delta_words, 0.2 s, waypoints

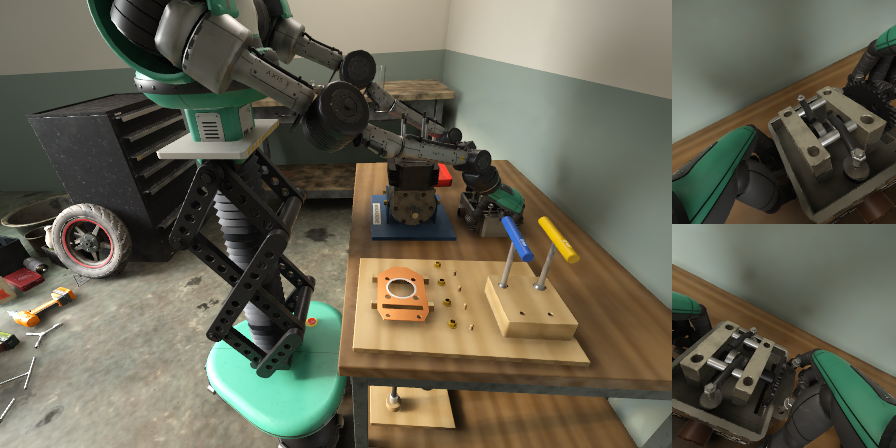R 391 438 710, 3 97 23, 99 0 -12, 72, tips 15 -12 123, 18 106 124, 7 44 74, -10 40 66, -22 39 59. L 410 467 854, -5 96 -29, -99 -1 14, 11, tips 15 -29 124, 15 -64 125, 6 -47 82, -10 -40 66, -21 -40 59. Base. Camera 1242, -3 51 86, 100 6 0

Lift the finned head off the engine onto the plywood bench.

R away 4 ccw 1 close 1t500500500i500497501m500500500r500500500l500500499 L left 3 down 4 near 2 tipaway 0 open 1t500501500i500501500m500502495r500500500l500500500 B500500500
